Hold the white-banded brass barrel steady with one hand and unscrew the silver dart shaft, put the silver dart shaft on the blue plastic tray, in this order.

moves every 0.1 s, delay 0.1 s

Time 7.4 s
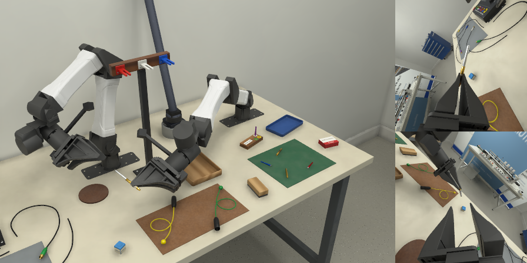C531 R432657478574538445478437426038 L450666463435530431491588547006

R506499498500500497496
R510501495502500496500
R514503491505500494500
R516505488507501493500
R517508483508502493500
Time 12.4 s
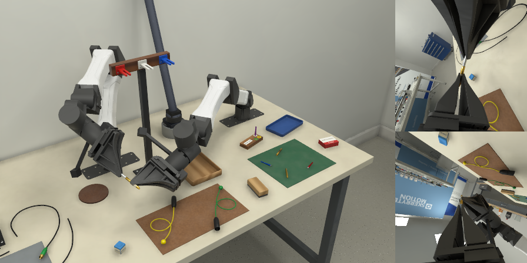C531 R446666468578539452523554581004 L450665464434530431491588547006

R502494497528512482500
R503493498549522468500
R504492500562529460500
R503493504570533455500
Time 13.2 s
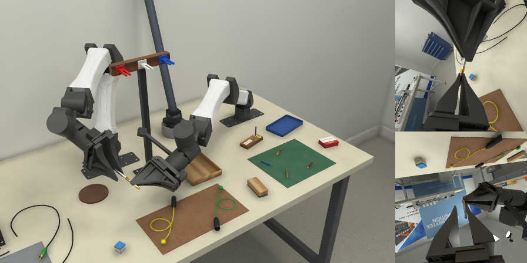C531 R446666467579539453557479580020 L450665464434530431490588547006

R502492499575537453500
R501496500576537454500
R501497499576537454500
R501498500576537453500
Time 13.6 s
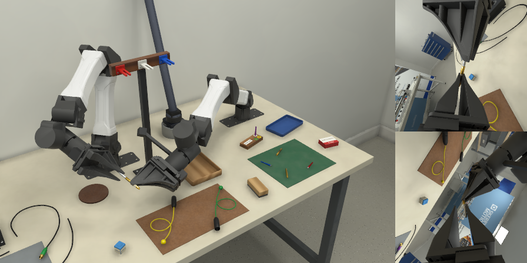C531 R446666468580539454556423531020 L450665464434530431490588547006

R501496500576537453500
R501493499574537454500
R500491498570534457500
R499491496559530463480
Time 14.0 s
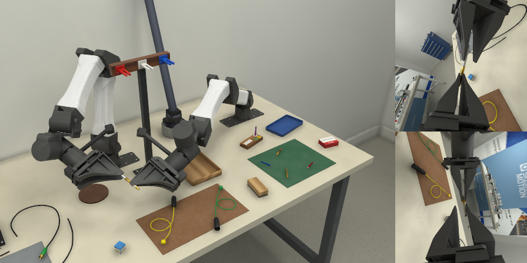C531 R446666469580538453519411459020 L450666464434530431490587548006

R499491495532516479500
R499493494503501498500
R500497495475486516500
R499499495453476530500
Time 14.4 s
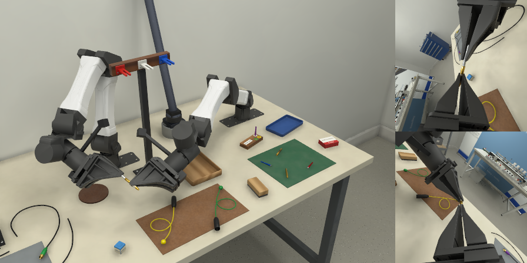C531 R447665468579538453481442421004 L450667464433531432491587549006

R498497495436470539500
R498495497426467544500
R497495498422465547500
R497495497419463548500
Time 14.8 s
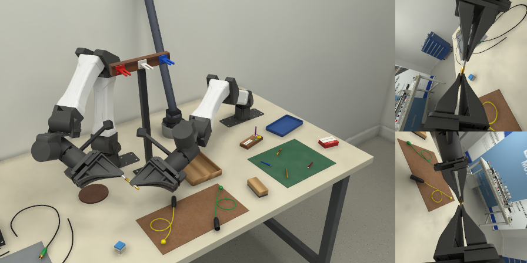C531 R447664468580539455508418444004 L450666464434530431490587548006

R496495497417462549500
R496496497418462548500
R496499498420461547500
R497502498421461547500
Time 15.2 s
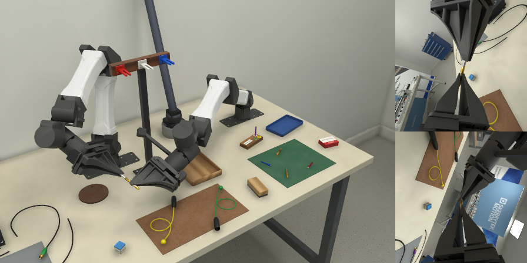C531 R447665469579540453555420524004 L450666464434529431490588547006

R497502496421461547500
R497501495421461547500
R498500495421461547500
R498499494422461546500
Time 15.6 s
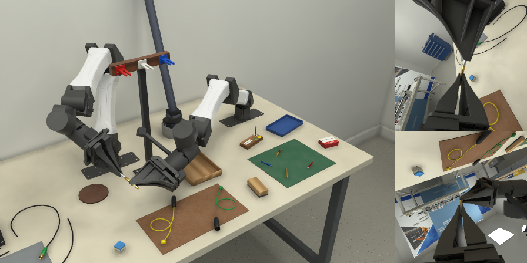C531 R447665469578540452557483580004 L450665464433529431490588546006

R499498495427463543500
R500497495435467539500
R501497495451475530500
R502496496467483520500
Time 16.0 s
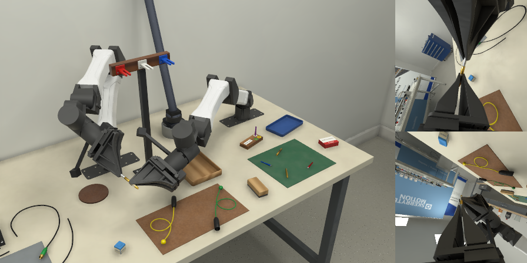C531 R446666468578539452522554581004 L449666464433529432491588547006

hold
hold
R501494498507503494516
R500492498525512483500
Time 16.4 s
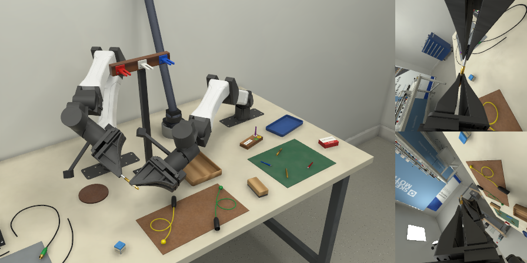C531 R446666468578540452503574567004 L450666464434530431491588547006

R501492499544521471500
R502490500558527462500
R503492503567532457500
R503495505573534454500
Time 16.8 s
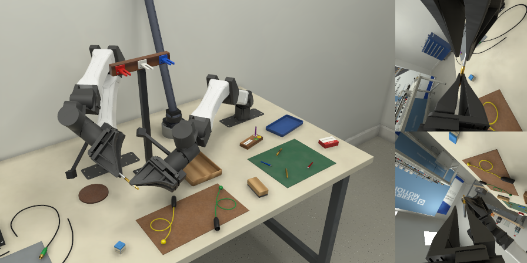C531 R445665466578540452523553582021 L450666464434529431490588547006

R503493505575536452500
R503492505576537452500
R503491504576537452500
R503490502576537452500
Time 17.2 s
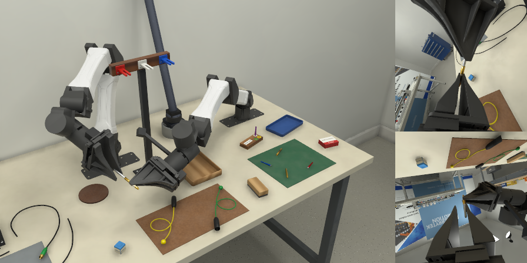C531 R445666467579540453557480580020 L450666464434529431490588547006

R503492502576537452500
R502495501576537453500
R502495500576537453500
R502496500576537453500
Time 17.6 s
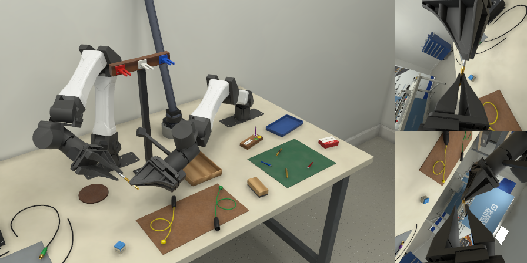C531 R445666468579539453553418522020 L450666464434529431490588547006

R503495502576537452500
R502492501575536452500
R501491499569534455500
R500490498559529462480
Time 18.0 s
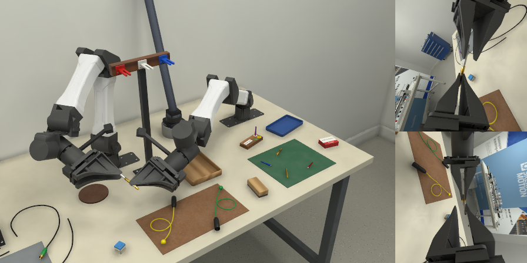C531 R445666469579539453513414450020 L450666464434530431490587548006

R499490496532516479500
R500492495503500498500
R500496496475486516500
R499498496453476530500
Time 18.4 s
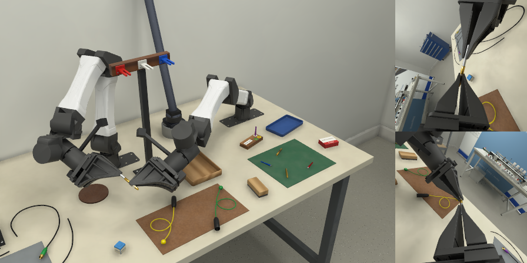C531 R445665469579539453481442421004 L449666464433531432491587548006

R498496496436470539500
R498495498426466544500
R497495498422464546500
R497496498420462548500
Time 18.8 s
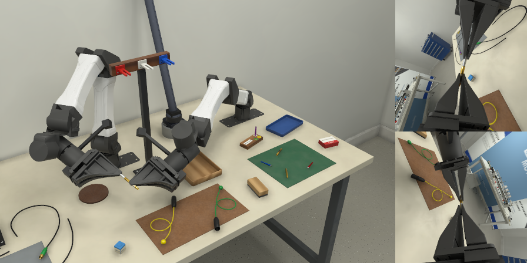C531 R446664469580540454514414451004 L450666464434530431490587547006

R497497499419462548500
R497498499419461548500
R496501499420461547500
R497503498420461547500
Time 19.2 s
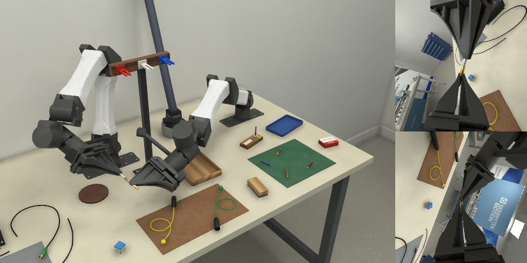C531 R446665469579540453555420523004 L449666464433530432490588547006

R496502497421461547500
R497502496420461547500 L499513500
R497500495421461547500
R498500495422461547500
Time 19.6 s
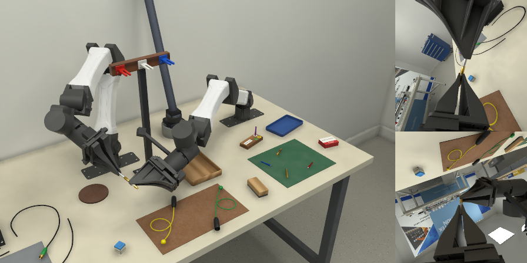C531 R446665470578540452558483580004 L449666464433529432491588547006

R499499495427463544500
R499498495437468538500
R500496495466482521500
R500494495498498502516
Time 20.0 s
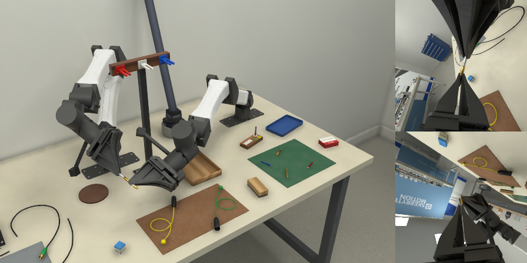C531 R445666469578539452523554581004 L449666464433530432491588547006

R501493496527512483500
R502492497548522469500
R502492499562529460500
R503494503571533455500
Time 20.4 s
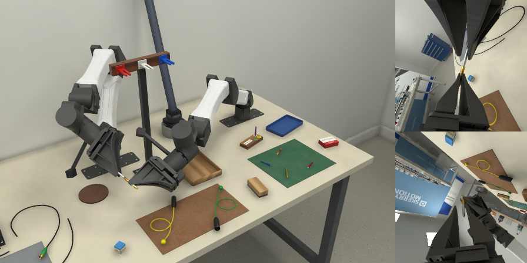C531 R444665468578540453524551583020 L449666464433530432491588547006

R503493504574536453500
R504491503575537453500
R504490502575537453500
R503489500575537453500
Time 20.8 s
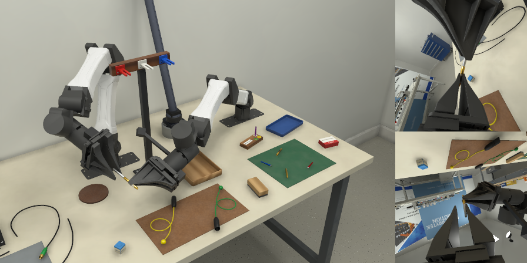C531 R444666468579540454554489583020 L449666464433530432490588547006

R503492500575537452500
R503495500576537452500
R502495500576538453500
R503496501577537452500
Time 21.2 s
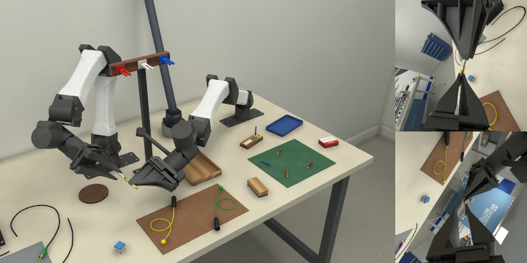C531 R444666468579539453554419523020 L449666464433530432490587547006

R503494501576537452500
R503491500574536452500
R502490498569534455500
R501490497559529461480
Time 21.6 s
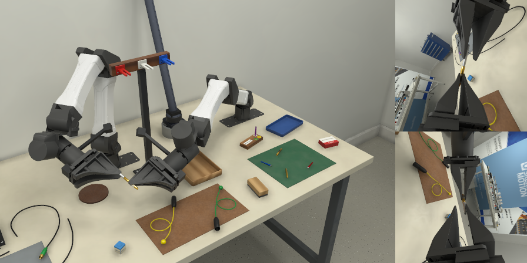C531 R445666469579539453513414450020 L449666464433530432490587548006

R500489496532516478500
R500491495502500497500
R500495496474486516500
R499497496452475530500
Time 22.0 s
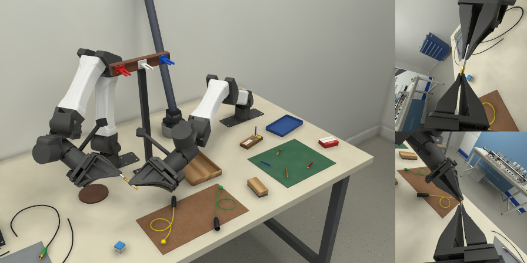C531 R445665469579539453481443420004 L449666464433531432491587548006

R498495496436469539500
R498494498427466544500
R497495499422464546500
R497496499420463547500
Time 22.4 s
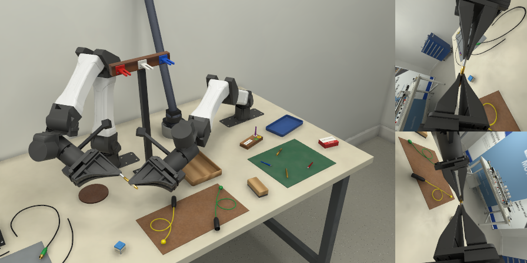C531 R446664469579540454515414451004 L449666464433529432490588547006

R497497499419462548500
R497499499420461548500
R497501499421461547500
R497503498422461547500
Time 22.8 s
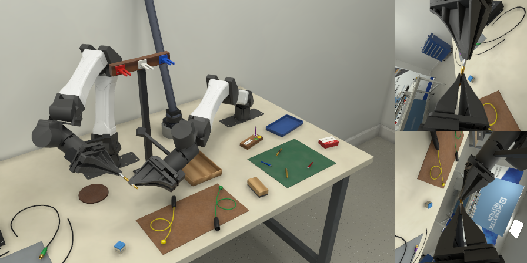C531 R446664469579540453555420524004 L449666464433529432490588547006

R496502497421461547500
R496501496421461547500
R497501495421461547500
R498500495422461547500
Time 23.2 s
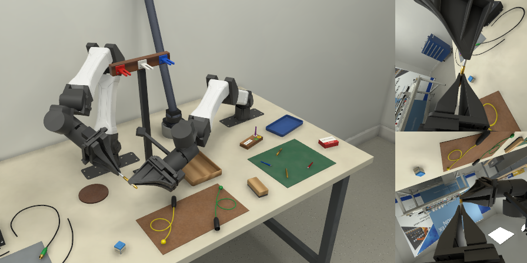C531 R445665470578540452558483580004 L449665464433529432491588547006

R499499495427463544500
R499498495435467539500
R500498495451475530500
hold
